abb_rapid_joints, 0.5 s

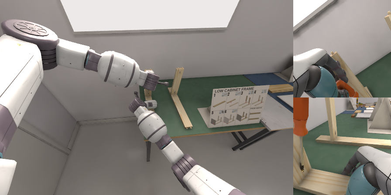R joints 33 0 -39 84 -33 -94 125, 724 -5 820, 53 9 -84, 15 -99 -1, 34, tips 22 20 153, 22 94 155, 9 56 79. L joints 107 23 -121 104 -153 73 -68, 766 7 1034, 37 7 -93, -92 -11 -37, 11, tips 23 -42 152, 35 -77 155, 8 -70 153. Torso joints 556. Base. Head 2 46. Camera 126 3 1537, 69 3 -72, 4 -100 0
T_ROB_R: MoveAbsJ [32.5,-0.4,-38.6,84.1,-33.2,-94.4,125.0], vmax, fine, tool0;
T_ROB_R: g_MoveTo 34.0;
T_ROB_R: Set_thumb [21.6,20.5,153.1];
T_ROB_R: Set_index [22.4,94.2,154.7];
T_ROB_R: Set_middle [8.7,55.5,78.9];
T_ROB_L: MoveAbsJ [107.2,23.5,-120.8,104.2,-153.0,73.3,-68.1], vmax, fine, tool0;
T_ROB_L: g_MoveTo 11.1;
T_ROB_L: Set_thumb [22.5,-42.4,152.0];
T_ROB_L: Set_index [34.6,-77.5,154.8];
T_ROB_L: Set_middle [8.4,-70.4,153.4];
Set_torso [556.2];
Set_base [0.0,0.0,0.0];
Set_head [2.1,45.9];

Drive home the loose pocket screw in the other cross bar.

T_ROB_R: MoveAbsJ [32.5,-0.4,-38.7,84.2,-33.1,-94.4,124.9], vmax, fine, tool0;
T_ROB_R: g_MoveTo 18.9;
T_ROB_R: Set_thumb [23.5,49.5,147.2];
T_ROB_R: Set_index [25.9,65.0,148.3];
T_ROB_R: Set_middle [8.7,55.6,78.9];
T_ROB_L: MoveAbsJ [100.4,21.7,-107.2,101.1,-136.9,98.6,-37.7], vmax, fine, tool0;
T_ROB_L: g_MoveTo 0.0;
T_ROB_L: Set_thumb [21.0,-66.1,143.0];
T_ROB_L: Set_index [30.6,-58.2,147.9];
T_ROB_L: Set_middle [8.5,-62.3,149.7];
Set_base [-0.1,0.1,0.0];
